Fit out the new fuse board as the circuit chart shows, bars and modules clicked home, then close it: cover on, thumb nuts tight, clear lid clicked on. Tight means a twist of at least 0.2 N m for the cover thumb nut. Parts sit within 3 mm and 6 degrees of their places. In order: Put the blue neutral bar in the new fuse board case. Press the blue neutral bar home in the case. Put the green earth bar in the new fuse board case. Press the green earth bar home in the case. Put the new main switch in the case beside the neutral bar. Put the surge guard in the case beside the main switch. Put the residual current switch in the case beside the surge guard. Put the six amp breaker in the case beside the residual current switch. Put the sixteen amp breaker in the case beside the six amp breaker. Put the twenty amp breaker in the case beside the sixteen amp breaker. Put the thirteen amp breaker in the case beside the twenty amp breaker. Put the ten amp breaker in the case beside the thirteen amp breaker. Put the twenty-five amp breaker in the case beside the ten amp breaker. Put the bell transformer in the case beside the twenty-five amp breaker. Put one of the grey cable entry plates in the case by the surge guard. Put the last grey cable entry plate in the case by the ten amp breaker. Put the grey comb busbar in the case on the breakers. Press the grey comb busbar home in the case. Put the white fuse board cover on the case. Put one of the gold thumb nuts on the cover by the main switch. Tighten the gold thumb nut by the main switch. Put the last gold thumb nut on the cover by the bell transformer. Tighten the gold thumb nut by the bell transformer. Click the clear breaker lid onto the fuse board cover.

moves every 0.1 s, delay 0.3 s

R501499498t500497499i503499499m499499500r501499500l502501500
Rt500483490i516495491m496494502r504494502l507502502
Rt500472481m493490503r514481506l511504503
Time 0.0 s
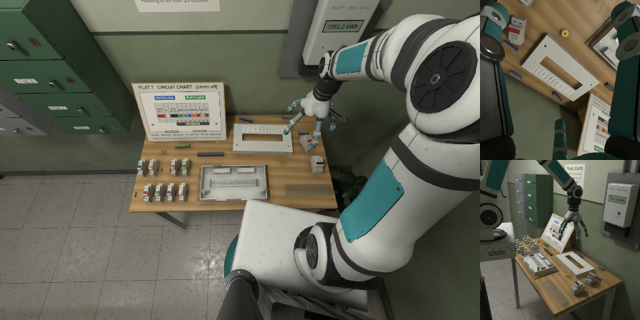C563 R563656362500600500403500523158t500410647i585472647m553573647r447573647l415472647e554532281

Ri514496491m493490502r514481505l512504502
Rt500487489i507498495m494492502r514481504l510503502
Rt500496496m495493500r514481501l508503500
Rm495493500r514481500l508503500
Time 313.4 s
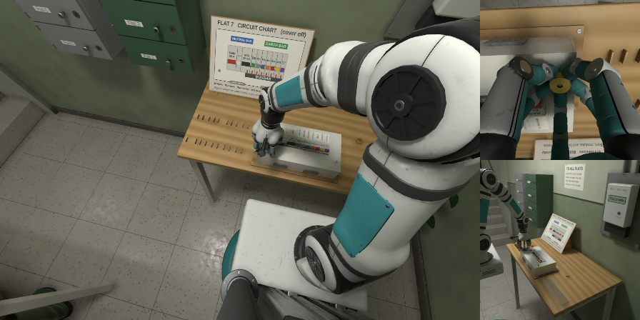C563 R523669345500600500472500596020t500482646i516494645m512514646r490515646l483494645e543532278

R501498499500534501500t500514492i480507488m483484486r512480486l520506488
R501498499500534501500t500516490i478509485m481482483r513477483l523506485
R501498499500535500500t500519489i476511483m478481481r513474481l526505483
R501498499500535500500t500519488i476514482m477481480r512472479l528503481
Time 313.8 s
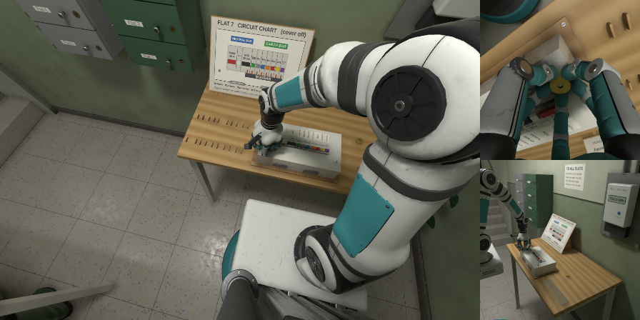C563 R523669345500600500523500597019t500483645i516494645m513513645r491516646l483495645e543532278

R501498498500534500500i478517482r509471480l529500482
R501498498500534500500m477483481r507470480l529497482
R501498498500535500500i480520482m476484481r506469480l529496481
R501498498500535500500i480521482r505468479l530495481
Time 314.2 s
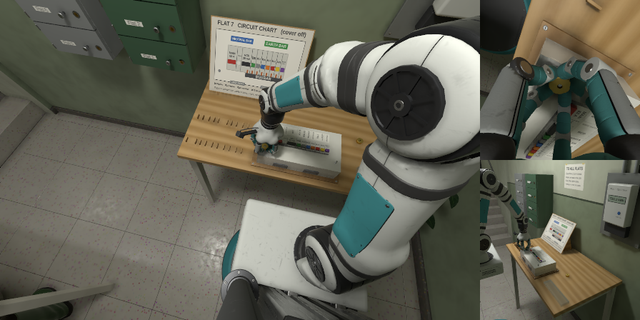C563 R523669345500600500569500573018t500484645i512490644m513511645r496517645l482500645e543532278

R501498498500535500500i481522482m475485481r504468479l530493481
R501498498500535500500
R501498498500535500500t501519487i481524482r502466479l531491480
R501498498500534500500t501519487i482526482m474486481l531490480
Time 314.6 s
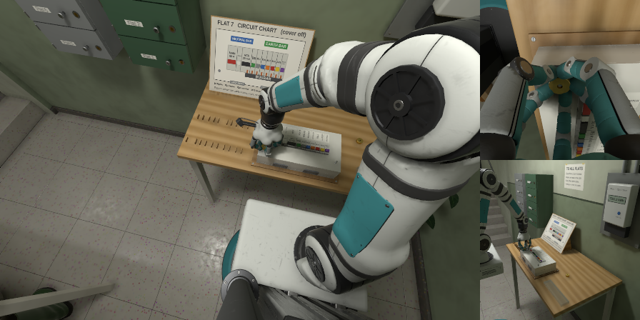C563 R523669345500600500596500529018t500483645i512489644m513510644r497517645l483500645e543532278

R501498498500526500500t501519487i483527481r500465478l531488480
R501497498500518500500t501519487i483529481m473487481r498464478l532487480
R501499499500495500500
Rt501520487m472488481r497463478l532485479
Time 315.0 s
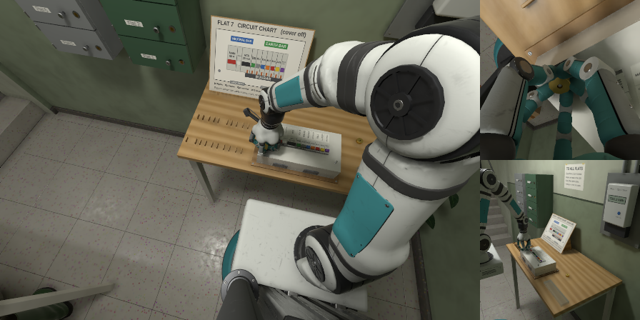C563 R523669345500600500598500480018t500483645i512488644m513510644r498517644l483500645e543532278

Rt501520487
Rt501520487
R500499498t501520488m474487482l533489479
R501499496500500500500t500519488i477510482m485479481r513472479l519523483
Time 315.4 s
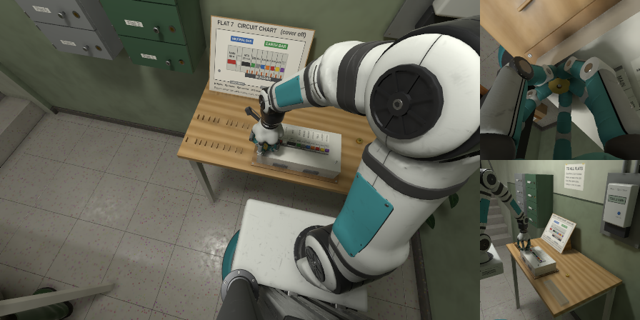C563 R523669346500600500598500479017t500483645i512489644m512511644r497517645l482497645e543532279

Ri480496487m491477483
Ri482496489l516527485
hold
Ri482497488
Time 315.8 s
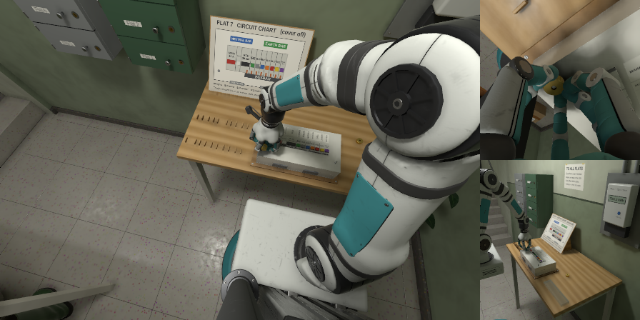C563 R523669346500600501598500479016t500484645i508507639m500514642r490515646l493480641e542532278

Rt500509495i491499494m496488493r509485491l511511493
R498500492499501500500t500499500i500500499m500499500r499500500l499500500
R498500492499502500500i501500500m501500500l498500500
Ri500499500r498499500l497500500
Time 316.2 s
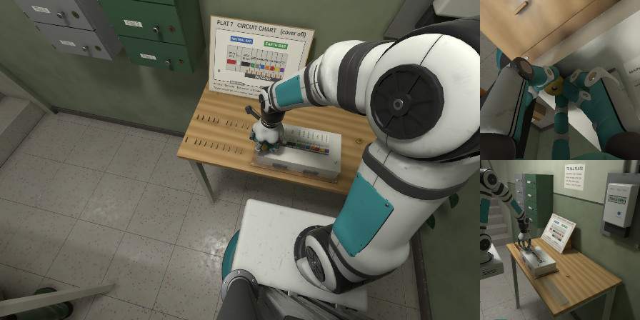C563 R523669347500600501598500478016t500484644i509506640m502514643r491516646l492482642e542532278

Rt500499499i501497500m501500499r498499499l496502500
Ri500497500m501499499r498500500l496502500
Rt500494500i504492501m504502499r496504499l492502501
Rt500493501i510489503m509504500r495505500l490504502
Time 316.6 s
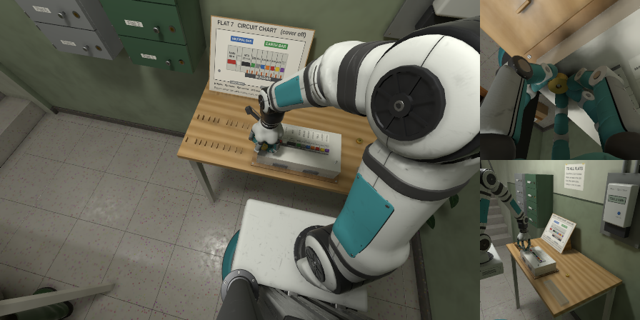C563 R523668346500600501597500476023t500482645i515508641m505518645r489518647l488481643e543532278

Rt500493502i513487505m510506502l489507503
Ri511485504m508504502l492507502
Rt500497501i504492503m504501502r498502501
Ri500497501r498501501l497503501
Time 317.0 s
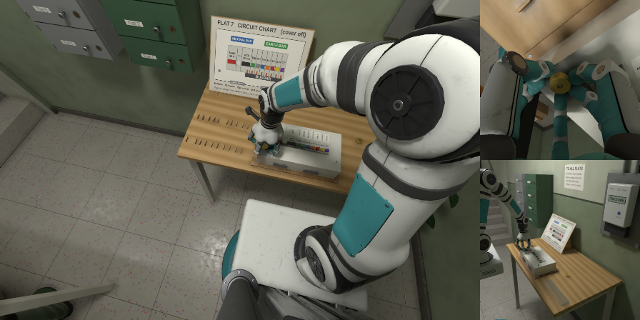C563 R523669346500600500597500476032t500475645i521500643m511520644r486521646l479485644e543532278

R501499499t500499500i498501501
Rr498501501l499501501
R501499499
Rl501500500
Ri499500500
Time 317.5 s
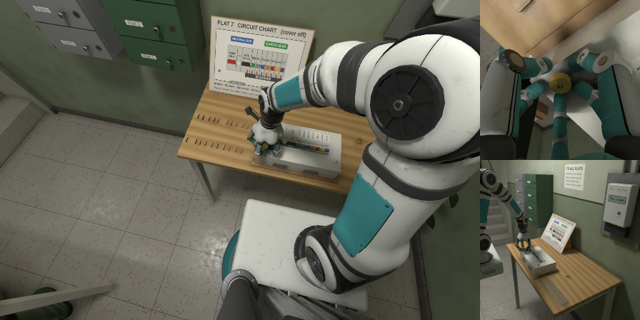C563 R523669346500600500597500477040t500472646i527491647m516523647r484522646l473491646e543532278

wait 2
R502489499r500501500
R505479499500499500500
R515477501500493500500
R526482503500488500500i501500500r501500500
R535491504500485500500
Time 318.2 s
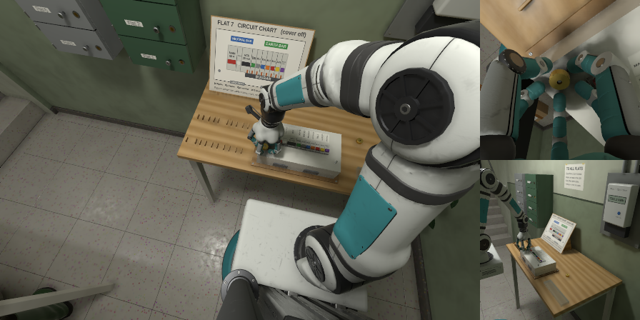C563 R524665346500600500597500477040t500472646i526491647m517523647r483523647l473491647e543531277

R539499505500483500500
R541502505500482500500
R542502506500482500500
R542502505500482499500
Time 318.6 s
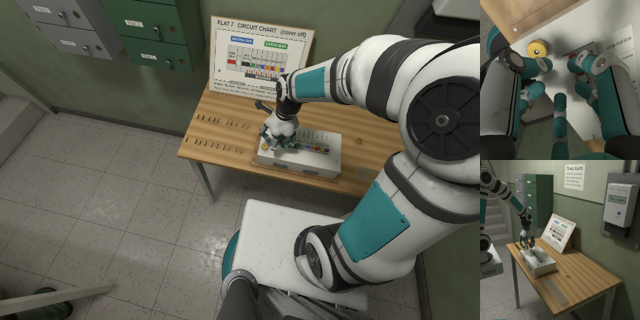C563 R535660347500600500600500496040t500472646i527491647m517523647r484523647l473491647e547529272

R541502505500483499500
R541502505500483499500
R541503505500482499500
R541503505501482499500
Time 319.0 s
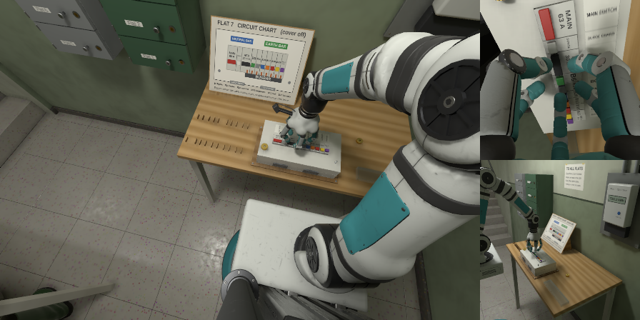C563 R553661350499600500597501523040t500472646i527491647m517523647r484523647l473491647e551530274

R541502505501482499500
R541502504500483500500
R542502505500483500500
R542503505500482499500
